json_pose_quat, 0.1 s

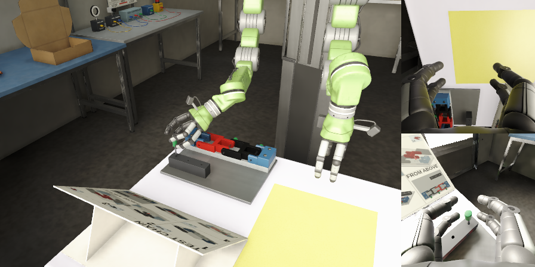R 629 -40 127, 81 -30 -50, -34 -94 0, 36, tips 18 -26 147, 18 26 147, -18 25 146, -18 -25 146. L 441 419 176, 0 0 -100, 94 35 0, 92, tips 18 54 147, 18 -54 146, -18 -54 146, -18 54 147. Base. Camera 1131 742 701, -53 -67 -52, -77 64 -4
{"right": {"position": [0.629, -0.040, 0.127], "rotation": [0.087, 0.853, -0.151, 0.492], "gripper": 0.036, "thumb": [0.018, -0.026, 0.147], "index": [0.018, 0.026, 0.147], "middle": [-0.018, 0.025, 0.146], "ring": [-0.018, -0.025, 0.146]}, "left": {"position": [0.441, 0.419, 0.176], "rotation": [0.002, 0.572, 0.820, 0.000], "gripper": 0.092, "thumb": [0.018, 0.054, 0.147], "index": [0.018, -0.054, 0.146], "middle": [-0.018, -0.054, 0.146], "ring": [-0.018, 0.054, 0.147]}, "base": [0.000, 0.000, 0.000]}

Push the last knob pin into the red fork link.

{"right": {"position": [0.630, -0.040, 0.126], "rotation": [0.086, 0.853, -0.151, 0.492], "thumb": [0.018, -0.027, 0.147], "index": [0.018, 0.027, 0.147]}, "left": {"rotation": [0.001, 0.572, 0.820, 0.001], "gripper": 0.093, "index": [0.018, -0.055, 0.147], "middle": [-0.018, -0.055, 0.147]}}
